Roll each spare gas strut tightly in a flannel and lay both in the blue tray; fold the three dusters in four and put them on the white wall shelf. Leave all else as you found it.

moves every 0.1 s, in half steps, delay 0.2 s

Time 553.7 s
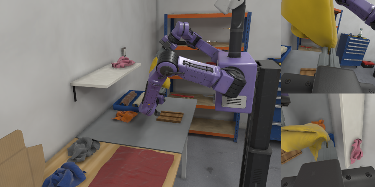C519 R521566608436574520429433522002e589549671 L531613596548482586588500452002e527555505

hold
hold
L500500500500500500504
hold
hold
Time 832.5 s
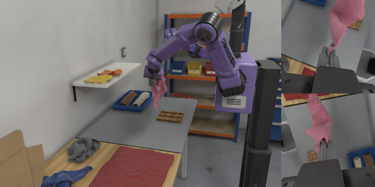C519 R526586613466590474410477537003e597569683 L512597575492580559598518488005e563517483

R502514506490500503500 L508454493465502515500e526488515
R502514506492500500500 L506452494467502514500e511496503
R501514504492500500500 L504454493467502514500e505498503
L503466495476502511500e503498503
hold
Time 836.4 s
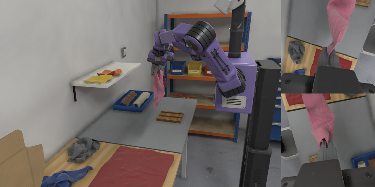C519 R527590614464587466410478538003e602575687 L514584574480593531594527478005e554525478

hold
hold
R500500500500500500520
hold
hold
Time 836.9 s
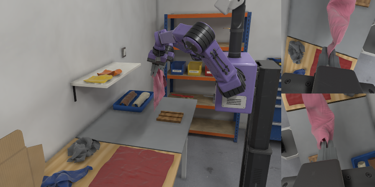C519 R527590614464587466410478538005e602575687 L514584574480593531594527478005e553525478

hold
R500498500500500500523
R501496502 L501498502
R503490503498500501500
R507484508492500502500e512506505 L502496506498500501500
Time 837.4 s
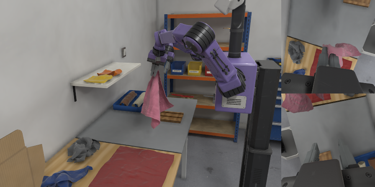C519 R527590614464587466410478538046e602575687 L514584574480593531594527478005e553525478

R510478512489500503500e522512510 L502494508496500501500
R510474512485500505500 L503492511494500502500
R509476510483500505500 L506492513494500502500
R505482503478498504500 L506492513494500502500
R503490495476498505500 L504492513494500502500
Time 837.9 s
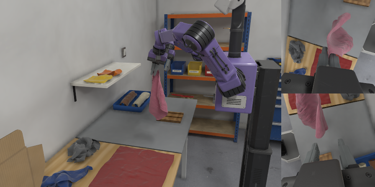C519 R528586616462584460411479540046e605576688 L515583575480594528594527477005e554524480

R498496488475498506500 L504492513494500502500
R495500485475498506500 L505494515494500502500
R495502483473498506500 L505494515494500502500
R495504483473498506500 L505492515
R495504483473498506500 L505492515495500504500
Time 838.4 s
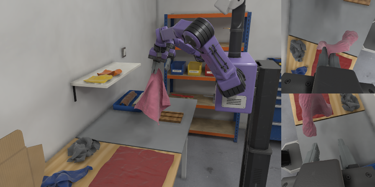C519 R528584615460574446411483542046e611579690 L516582578479595524593527476005e554522485

R495502485476498505500e520506504 L504492513
hold
hold
R499500498
hold
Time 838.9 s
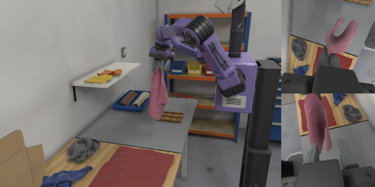C519 R527585612458563435411486543046e615582691 L517580581477595522593528476005e555520489

hold
hold
hold
hold
hold
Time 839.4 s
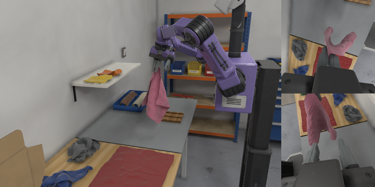C519 R527585612458563434411486543046e615582691 L517580581477595522593528476005e555520489

hold
hold
hold
hold
hold
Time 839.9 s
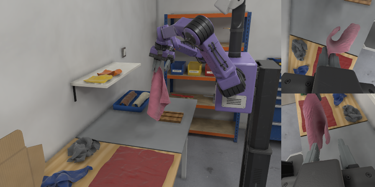C519 R527585612458563434411486543046e615582691 L517580581477595522593528476005e555520489

hold
hold
hold
hold
hold
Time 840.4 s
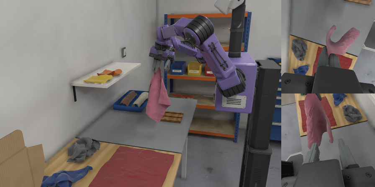C519 R527585612458563434411486543046e615582691 L517580581477595522593528476005e555520489

hold
hold
hold
hold
hold
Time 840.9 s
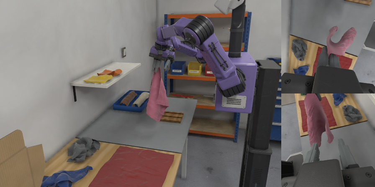C519 R527585612458563434411486543046e615582691 L517580581477595522593528476005e555520489

hold
hold
hold
hold
hold
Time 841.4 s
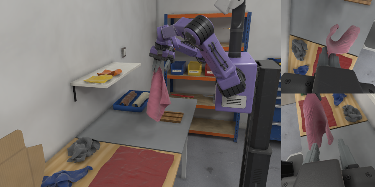C519 R527585612458563434411486543046e615582691 L517580581477595522593528476005e555520489

hold
hold
hold
hold
hold
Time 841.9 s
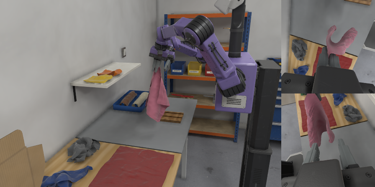C519 R527585612458563434411486543046e615582691 L517580581477595522593528476005e555520489

hold
hold
hold
hold
hold
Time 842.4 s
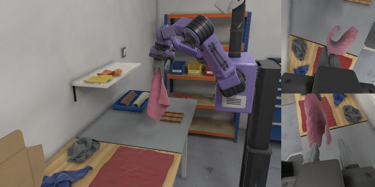C519 R527585612458563434411486543046e615582691 L517580581477595522593528476005e555520489

hold
hold
hold
hold
hold
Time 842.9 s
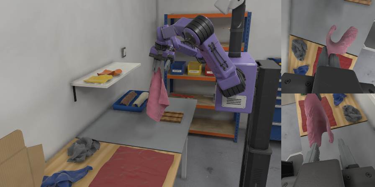C519 R527585612458563434411486543046e615582691 L517580581477595522593528476005e555520489

hold
hold
hold
hold
hold
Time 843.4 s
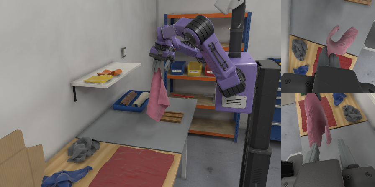C519 R527585612458563434411486543046e615582691 L517580581477595522593528476005e555520489

hold
hold
hold
hold
hold
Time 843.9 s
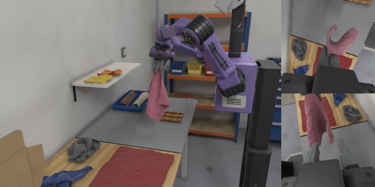C519 R527585612458563434411486543046e615582691 L517580581477595522593528476005e555520489

hold
hold
hold
hold
hold
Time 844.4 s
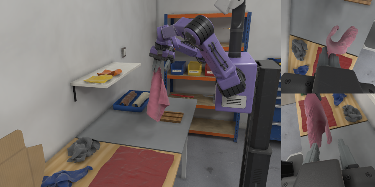C519 R527585612458563434411486543046e615582691 L517580581477595522593528476005e555520489

hold
hold
hold
hold
hold
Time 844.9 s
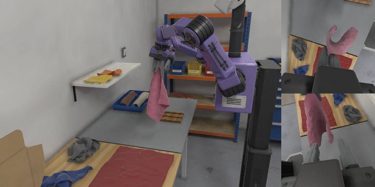C519 R527585612458563434411486543046e615582691 L517580581477595522593528476005e555520489

hold
hold
hold
hold
hold
hold
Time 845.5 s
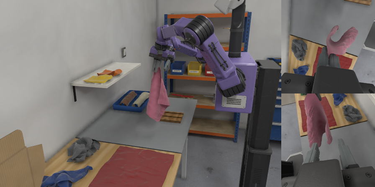C519 R527585612458563434411486543046e615582691 L517580581477595522593528476005e555520489

hold
hold
hold
hold
hold
hold
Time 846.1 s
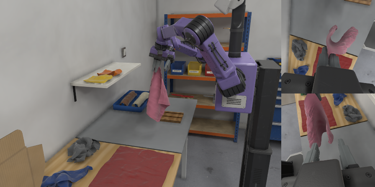C519 R527585612458563434411486543046e615582691 L517580581477595522593528476005e555520489

hold
hold
hold
R501500496494502500500 L498500499500486500500
R500500492490504501500 L495500497500474500500
R499502490486506502500 L493500498500462500500e518486524
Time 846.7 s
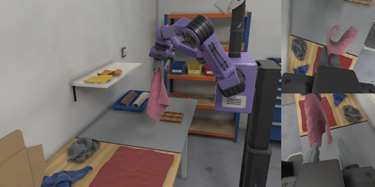C519 R527585612458563434411486543046e615582691 L517580581477595522593528476005e555520489

R498502488486506502500 L491498498500460500500
R498502488486506502500 L491498497500458500500
R498500488485506500500 L488498495500458500500
R498500488484506501500 L490500495500458500500
R498502488484506501500 L493500496500458500500
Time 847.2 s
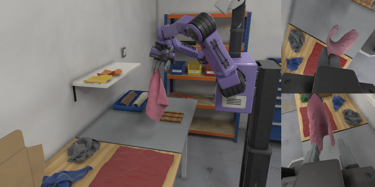C519 R527585610455557431413489548046e617583691 L515580580473595516596528498005e559517494

R498502488484506503500 L493500498500458500500
R498502488486506502500 L493500498500458500500
R496500487488506502500 L491500497500462500500
R496500487489504503500 L491500497500464500500e513494529
R495500485490504503500 L493498496500464500500e503500522
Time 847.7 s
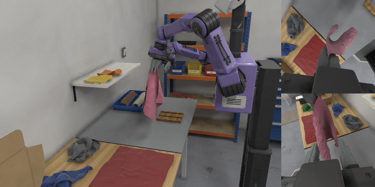C519 R527586607452548427415494552046e620584692 L513580580470595507592527528005e564513501

R495502485490504503500 L493500496500464500500e493504519
R495500485490504503500 L493500496500466500500
R495502485490504503500 L493500496500466500500
R497502484490504503500 L493500496500466500500
R497502484490504503500 L493500498500466500500
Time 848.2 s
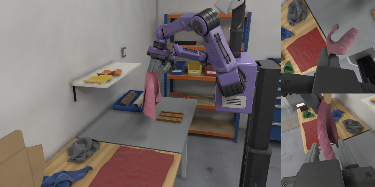C519 R526586604449542425417497555046e620585692 L512580579469595499582527551005e565513506

R497500484489504505500 L495500497500466500500
R495500485489506505500 L493500498500466500500
R495500485490506503500 L493500496500466500500
R496500487490504503500 L493498496500466500500
R497500490 L497500497500476500500
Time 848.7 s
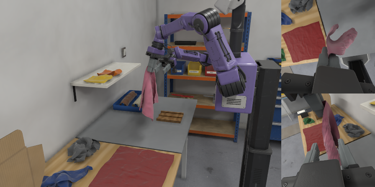C519 R525586601445535424419499558046e620587692 L510580578471595491567527569005e568513512

R498500494
L500500500
hold
hold
hold
